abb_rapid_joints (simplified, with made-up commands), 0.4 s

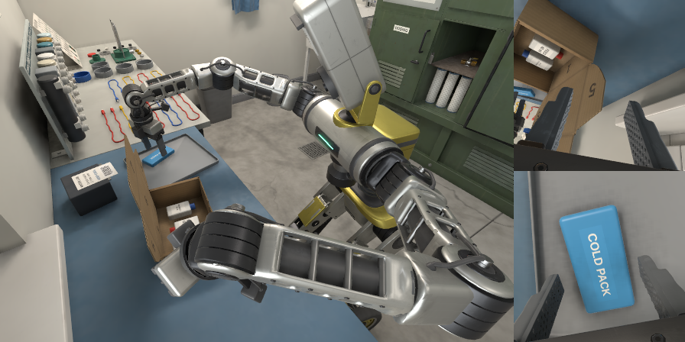R joints 110 35 -124 50 -66 89 -29, 564 -368 846, -7 -5 -100, -60 80 0, 72. L joints 121 55 -102 80 -52 74 -34, 530 240 1017, 31 -56 -77, 87 50 -1, 50. Torso joints 243. Base. Camera 495 536 1428, -25 -72 -64, -94 34 -2
T_ROB_R: MoveAbsJ [109.9,35.4,-124.0,49.6,-65.6,88.9,-28.6], v10, fine, tool0;
T_ROB_R: g_MoveTo 72.1;
T_ROB_L: MoveAbsJ [121.4,55.4,-101.9,80.4,-52.1,74.2,-34.4], v10, fine, tool0;
T_ROB_L: g_MoveTo 50.2;
Set_torso [242.7];
Set_base [0.0,0.0,0.0];

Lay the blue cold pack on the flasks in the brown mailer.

T_ROB_R: MoveAbsJ [107.7,37.2,-123.3,52.4,-67.1,85.9,-26.9], v80, fine, tool0;
T_ROB_R: g_MoveTo 51.1;
T_ROB_L: MoveAbsJ [121.5,55.4,-101.8,80.4,-52.1,74.2,-34.4], v10, fine, tool0;
Set_base [-0.1,0.0,0.0];
